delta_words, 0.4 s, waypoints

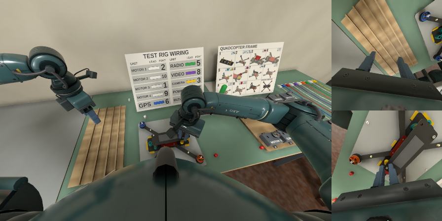R 73 414 227, 0 100 0, -87 0 49, 12. L -286 331 269, 0 100 1, 81 1 -59, 62. Base. Head 0 48. Camera 480, 0 74 67, 100 0 0

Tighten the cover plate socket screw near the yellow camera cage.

R right 0 ccw 57 L up 1 away 1 B500500500 E500499
